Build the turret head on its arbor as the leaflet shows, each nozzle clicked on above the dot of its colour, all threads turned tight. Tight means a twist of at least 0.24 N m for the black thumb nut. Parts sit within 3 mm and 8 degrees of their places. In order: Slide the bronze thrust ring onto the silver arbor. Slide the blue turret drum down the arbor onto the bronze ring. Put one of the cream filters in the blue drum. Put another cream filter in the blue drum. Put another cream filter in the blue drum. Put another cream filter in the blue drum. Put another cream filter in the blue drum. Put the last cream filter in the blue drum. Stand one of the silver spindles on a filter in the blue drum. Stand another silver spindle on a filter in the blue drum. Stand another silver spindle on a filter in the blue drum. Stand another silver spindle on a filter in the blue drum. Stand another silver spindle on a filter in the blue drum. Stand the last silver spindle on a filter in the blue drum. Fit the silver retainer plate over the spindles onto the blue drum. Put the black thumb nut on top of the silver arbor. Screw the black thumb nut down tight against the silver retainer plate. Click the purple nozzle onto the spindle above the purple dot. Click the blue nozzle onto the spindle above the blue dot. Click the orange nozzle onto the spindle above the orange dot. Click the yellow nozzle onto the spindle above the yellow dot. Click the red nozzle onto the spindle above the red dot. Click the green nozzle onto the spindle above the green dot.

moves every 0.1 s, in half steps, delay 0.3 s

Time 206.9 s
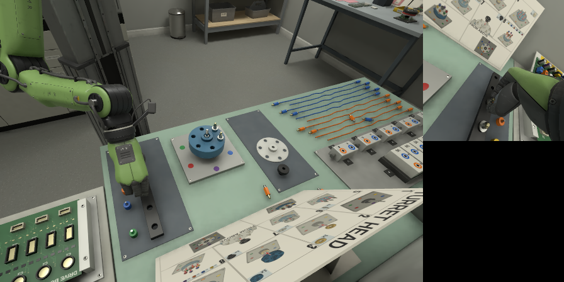C548 R463616315500600500536500407006t515532624i515562626m506543574r490540566e385571367

Rt500501499i500498499
Rt501505498i501494498m500500499r500500499
Rt501509497i502490496m500500497r500500497
Rt501511496i502489496
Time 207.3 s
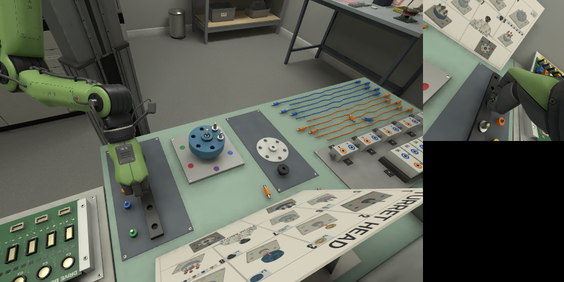C548 R463616315500600500536500407000t515535625i516558626m506543574r490540566e385571367

R500486500500502500500m500500497r500500497
R500464500500508500500t501511497m500500497r500500497
R509442505500510500500m500500497
R521428512m500500497r500500497
